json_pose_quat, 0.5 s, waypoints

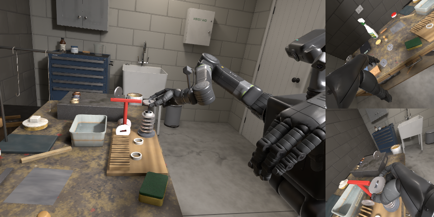R 545 -274 160, 88 0 -48, 1 -100 2, 36, tips 15 12 124, 15 81 125, 6 45 63, -10 42 56, -22 41 51. L 381 281 238, 0 0 -100, -100 0 0, 96, tips 15 12 123, 21 -106 124, 4 -106 125, -13 -107 122, -28 -104 102. Base. Camera 657 542 411, -19 -93 -32, -98 16 12
{"right": {"position": [0.545, -0.274, 0.160], "rotation": [0.005, 0.861, 0.008, 0.509], "gripper": 0.036, "thumb": [0.015, 0.012, 0.124], "index": [0.015, 0.081, 0.125], "middle": [0.006, 0.045, 0.063], "ring": [-0.010, 0.042, 0.056], "little": [-0.022, 0.041, 0.051]}, "left": {"position": [0.381, 0.281, 0.238], "rotation": [0.001, 0.706, -0.708, 0.000], "gripper": 0.096, "thumb": [0.015, 0.012, 0.123], "index": [0.021, -0.106, 0.124], "middle": [0.004, -0.106, 0.125], "ring": [-0.013, -0.107, 0.122], "little": [-0.028, -0.104, 0.102]}, "base": [0.000, 0.000, 0.000]}

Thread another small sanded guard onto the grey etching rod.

{"right": {"position": [0.545, -0.274, 0.153], "rotation": [0.005, 0.861, 0.007, 0.508], "gripper": 0.022, "thumb": [0.017, 0.031, 0.122], "index": [0.017, 0.065, 0.123], "ring": [-0.011, 0.042, 0.056], "little": [-0.021, 0.041, 0.051]}, "left": {"rotation": [0.000, 0.707, -0.708, 0.001]}}
